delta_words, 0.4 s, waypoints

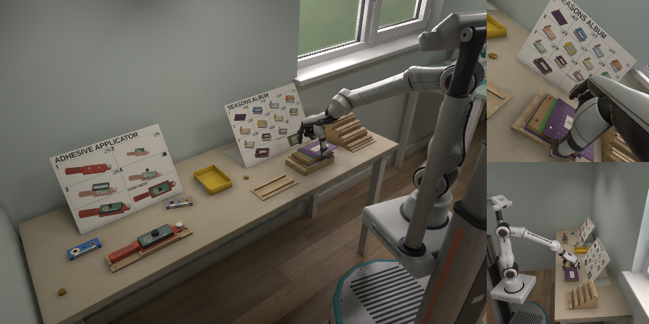R 271 839 1400, -1 100 1, -59 -1 81, 86, tips 21 -7 176, 22 139 178, 9 62 106, -14 57 94, -30 55 85. Base. Camera 924, -2 54 84, 100 4 0

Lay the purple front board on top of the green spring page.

R right 1 down 26 away 3 tipaway 0 close 1t500500500m500500499l500500500 B500500500
